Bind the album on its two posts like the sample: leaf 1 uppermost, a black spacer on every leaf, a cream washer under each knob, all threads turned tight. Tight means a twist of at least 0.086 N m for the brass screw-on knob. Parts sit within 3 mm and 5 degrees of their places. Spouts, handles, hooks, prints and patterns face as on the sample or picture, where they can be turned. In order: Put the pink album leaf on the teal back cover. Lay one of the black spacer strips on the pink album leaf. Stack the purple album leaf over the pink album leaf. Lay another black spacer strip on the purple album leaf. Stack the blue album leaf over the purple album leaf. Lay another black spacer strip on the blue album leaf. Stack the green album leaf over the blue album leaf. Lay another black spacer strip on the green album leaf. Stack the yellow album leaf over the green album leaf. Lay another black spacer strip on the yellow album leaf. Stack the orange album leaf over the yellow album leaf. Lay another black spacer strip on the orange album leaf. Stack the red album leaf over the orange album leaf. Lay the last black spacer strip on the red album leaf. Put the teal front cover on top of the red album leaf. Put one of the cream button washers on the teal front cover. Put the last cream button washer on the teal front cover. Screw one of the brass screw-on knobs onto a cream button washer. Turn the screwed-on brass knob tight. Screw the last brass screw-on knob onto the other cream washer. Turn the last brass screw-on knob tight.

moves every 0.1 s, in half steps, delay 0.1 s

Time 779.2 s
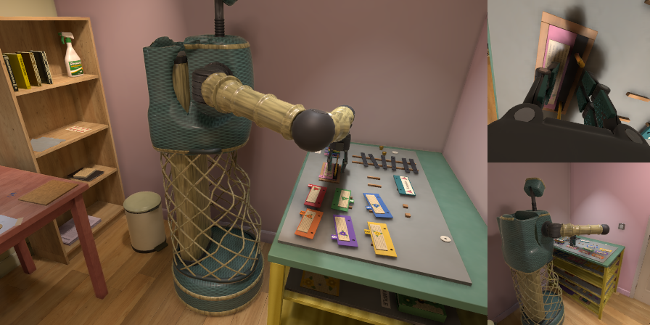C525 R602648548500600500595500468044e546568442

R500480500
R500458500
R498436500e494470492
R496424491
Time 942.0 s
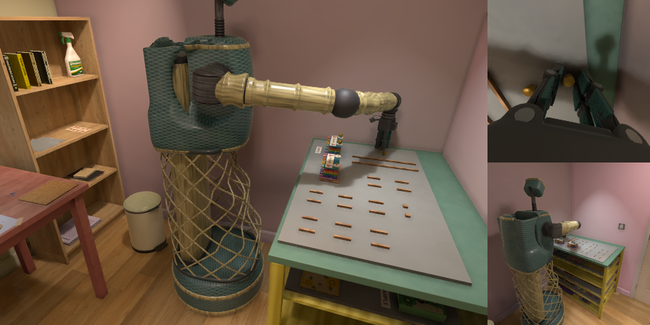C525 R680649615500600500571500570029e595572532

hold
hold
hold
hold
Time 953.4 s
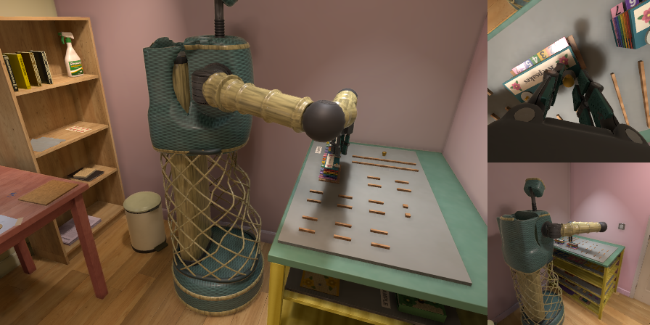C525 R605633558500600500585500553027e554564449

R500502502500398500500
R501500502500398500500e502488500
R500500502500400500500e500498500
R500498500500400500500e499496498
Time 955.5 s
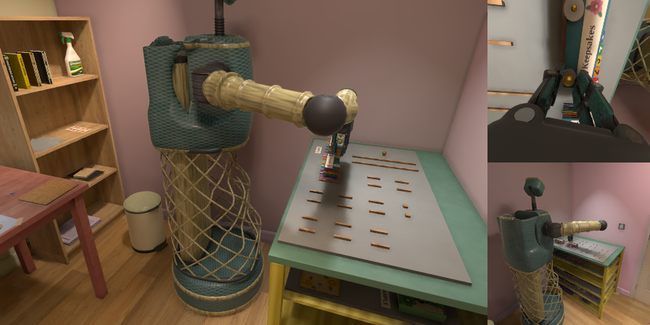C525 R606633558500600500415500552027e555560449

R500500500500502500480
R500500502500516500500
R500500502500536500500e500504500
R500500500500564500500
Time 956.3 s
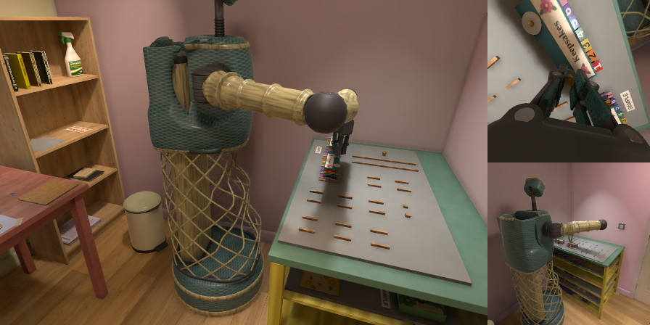C525 R605633558500600500471500596016e555558449

R500500500500602500500
R500500500500600500500
R500500500500600500500
R500500500500602500500
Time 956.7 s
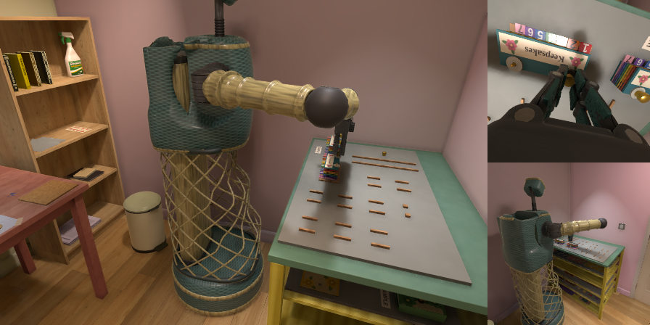C525 R605633558500600500545501589016e555554450

R500500502500602500500
R500500502500600498500
R500500500500600498500
R500500500500602500500
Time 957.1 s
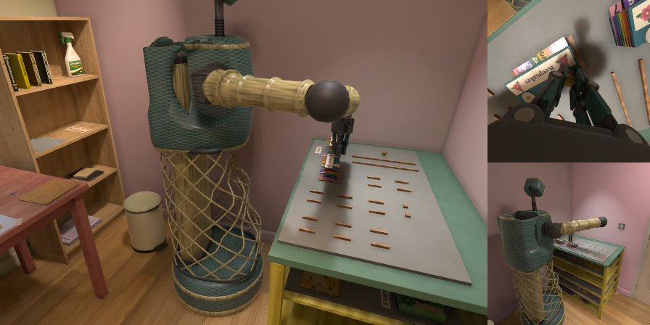C525 R605633558500600500594500534016e556551450

R500500500500602500500
R500500500500600500500
R502500500500600500500
R500500502500602500500
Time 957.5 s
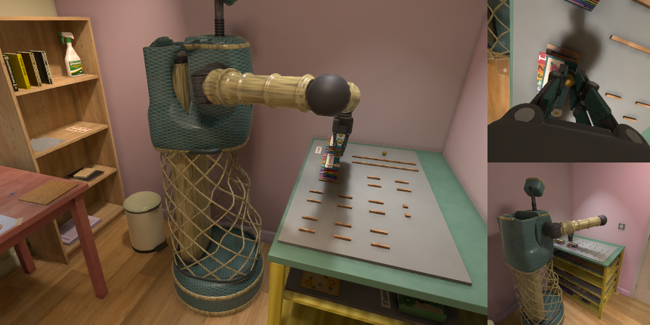C525 R605633558500600500592500460016e556547451

R500500502500602500500
R500500500500600500500e490598481
R500500500500600500500
R500502498502612499500
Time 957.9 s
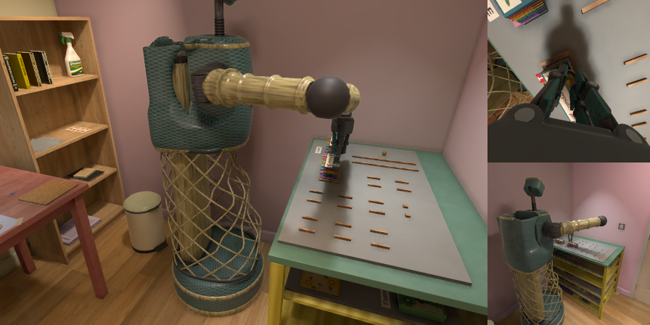C525 R605633558499600499544500410016e556549451

R502500500500610498500
R501500502500602500500
R501500502500600500500
R500500500500600500500
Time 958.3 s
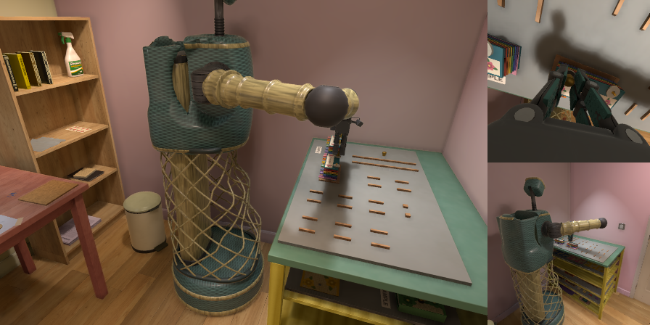C525 R606633558500600500465500406016e555554450

R500500500500602500500
R500500500500602500500
R500500500500602500500
R500500500500598500500
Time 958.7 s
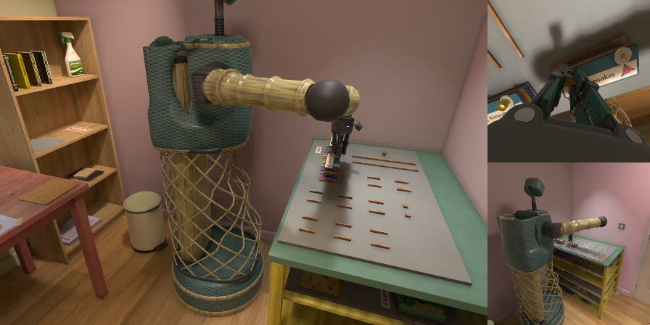C525 R606633558500600500410500456016e556550451

R500500500500594500500
R500500500500576500500
R500500500500542500500
Re482654479
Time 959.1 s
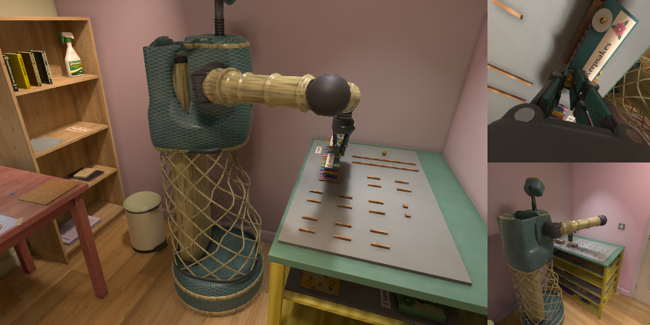C525 R606633558500600500401500515016e556547451

Re476728482
hold
hold
hold
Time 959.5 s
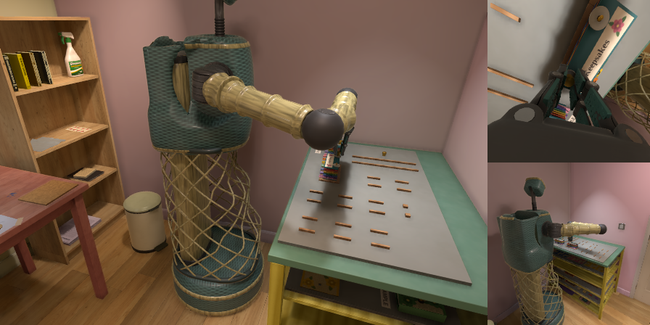C525 R606633558499600500402499517016e554570449

hold
R500500500500480500511
R500500500500458500500
R500500500500432500500e500496500
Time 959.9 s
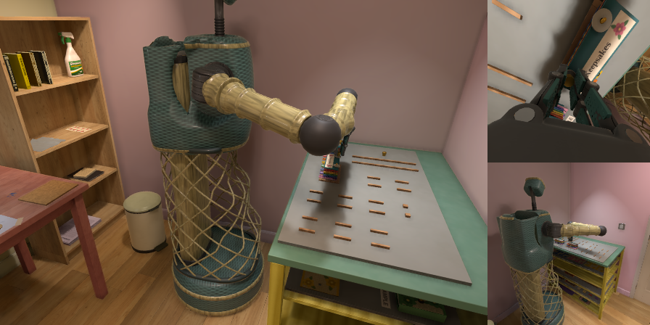C525 R606633558500600500401500512016e553575449

R500500502500412500500
R500500502500402500500e500490498
R500498502500400500500e500492498
R500498500500398500500
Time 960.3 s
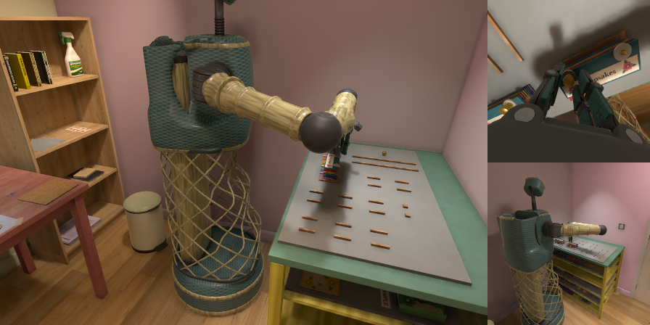C525 R606633558500600500411500454027e553573449

R500498500500398500500e500488498
R500500502500400500500
R500500502500400500500e502490500
R502498500500398498500e500492500
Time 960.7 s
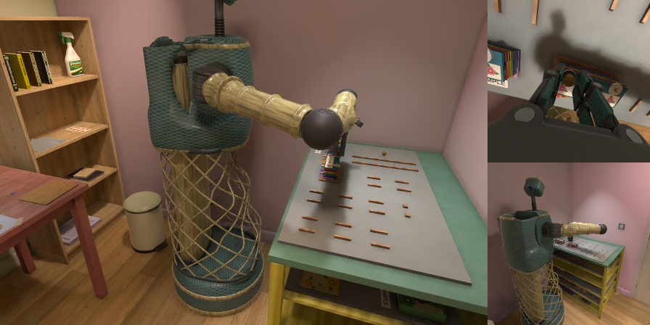C525 R605633558500600500477500403027e554570449

R500500500500398500500e500496500
R500500500498400500500e502490500
R500500500498400500500e502490500
R500500502500398500500e500494500
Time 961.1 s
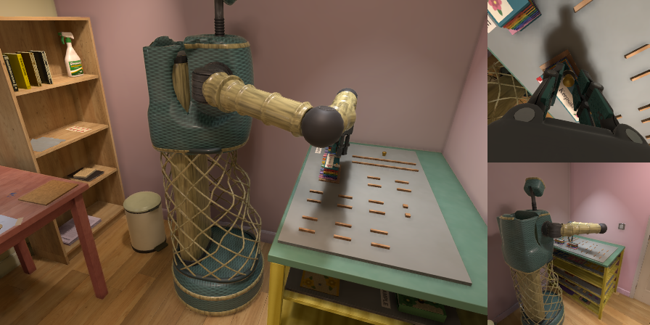C525 R606633558500600500550500413027e554568449

R500498502500398500500
R500498500500400500500e502486500
R500498500500400500500e500498500
R500500500500400500500
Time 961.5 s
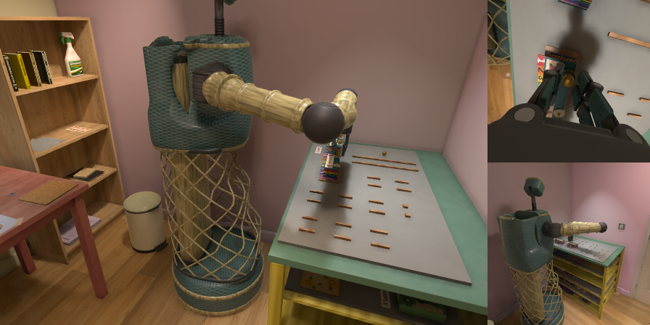C525 R606633558500600500596500471027e554565449

R500498500500400500500e501492502
R498500501500398500500
R500500502500398500500e502492500
R500500500498400500500e502494500
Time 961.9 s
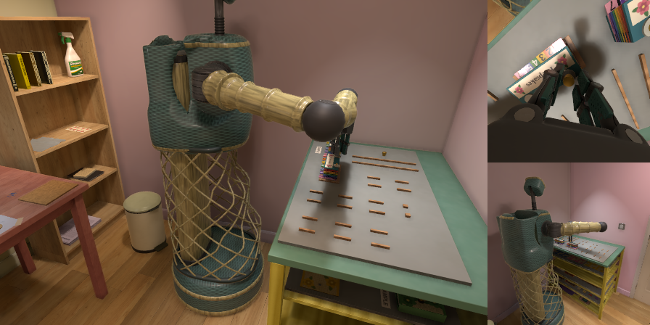C525 R605633558500600500589500545027e554564449

R500498500500400500500e500498500
R501498502500398500500
R500502502500398500500e501496502
R500498500500400500500
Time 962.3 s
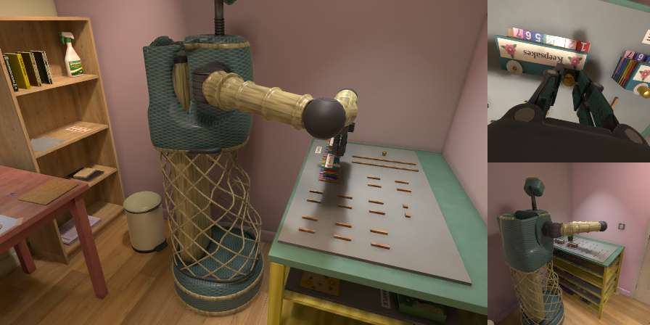C525 R606633558500600500534500594027e555562449

R500500500500400500500e502494500
R500500502500400500500e500496498
R500498500500398500500e498496500
R500496500500400500500e500492500
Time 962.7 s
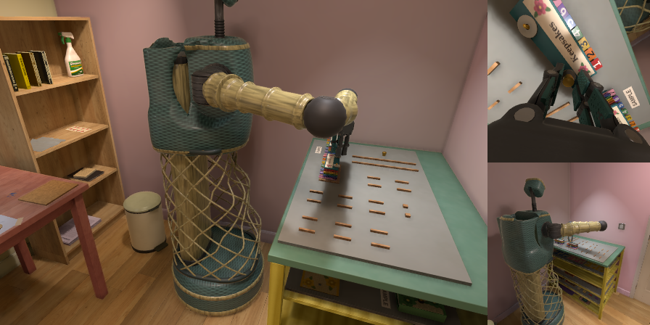C525 R606633558500600500461500592027e555561449

R500502502500406500500
R500502502500428500500e502498500
R502496500500464500500
R498500500500490500500
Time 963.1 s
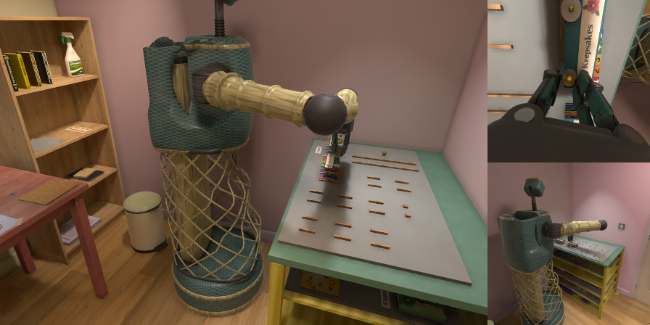C525 R606633558500600500415500553027e555559449

hold
hold
R501500502500518500480
R501500502500540500500
